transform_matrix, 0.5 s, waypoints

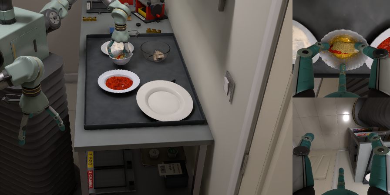R 419 -317 230, 0 0 -100, 0 100 0, 142, tips 0 -82 147, 71 41 147, -71 41 147. L 273 500 76, 0 0 -100, 90 -43 0, 74, tips 0 47 146, 38 -20 146, -41 -19 146. Base. Camera 1189 -1068 1108, -35 73 -59, 89 45 3
right matrix: -1.000 0.000 -0.002 0.419 0.000 1.000 -0.001 -0.317 0.002 -0.001 -1.000 0.230; gripper: 0.142; thumb: 0.000 -0.082 0.147; index: 0.071 0.041 0.147; middle: -0.071 0.041 0.147
left matrix: 0.430 0.903 -0.003 0.273 0.903 -0.430 -0.004 0.500 -0.005 -0.001 -1.000 0.076; gripper: 0.074; thumb: 0.000 0.047 0.146; index: 0.038 -0.020 0.146; middle: -0.041 -0.019 0.146
base: 0.000 0.000 0.000

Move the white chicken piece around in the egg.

right matrix: -1.000 0.000 -0.002 0.419 0.000 1.000 0.000 -0.317 0.002 0.000 -1.000 0.230
left matrix: 0.430 0.903 -0.002 0.277 0.903 -0.430 -0.004 0.504 -0.004 -0.001 -1.000 0.071; gripper: 0.133; thumb: 0.000 0.069 0.146; index: 0.060 -0.036 0.145; middle: -0.059 -0.036 0.146
